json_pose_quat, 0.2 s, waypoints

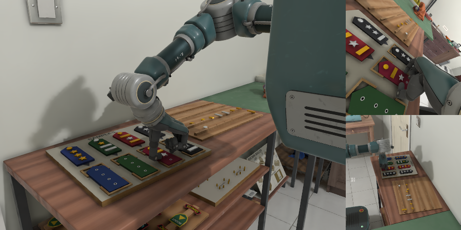R 420 1 869, 0 0 -100, 6 -100 0, 18, tips 17 24 107, 17 69 108, 6 44 70, -10 41 62, -22 40 56. Base. Camera -37 399 1175, 70 -65 -30, -68 -73 -1
{"arm": {"position": [0.420, 0.001, 0.869], "rotation": [0.001, -1.000, -0.029, 0.000], "gripper": 0.018, "thumb": [0.017, 0.024, 0.107], "index": [0.017, 0.069, 0.108], "middle": [0.006, 0.044, 0.070], "ring": [-0.010, 0.041, 0.062], "little": [-0.022, 0.040, 0.056]}, "base": [0.000, 0.000, 0.000]}

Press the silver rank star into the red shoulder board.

{"arm": {"thumb": [0.017, 0.024, 0.106], "index": [0.017, 0.069, 0.107], "middle": [0.006, 0.044, 0.074], "ring": [-0.010, 0.041, 0.064], "little": [-0.022, 0.040, 0.058]}}
